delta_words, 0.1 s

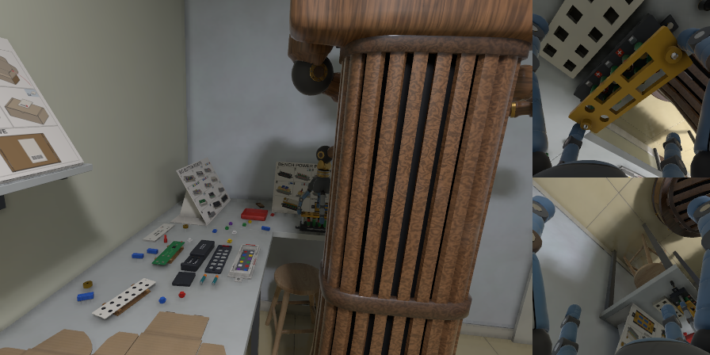R 751 266 1224, 0 100 0, -100 0 9, 195, tips 0 -110 179, 109 0 179, 0 109 179, -109 0 179. L 278 466 1306, 0 100 -2, 99 0 -12, 174, tips 0 97 179, 116 0 177, 0 -97 180, -123 0 175. Base. Camera 553, 1 23 97, 100 -4 0

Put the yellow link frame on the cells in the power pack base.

R right 0r500500500 L down 5 close 15t500489501i500500500m500516502r494500496 B500500500
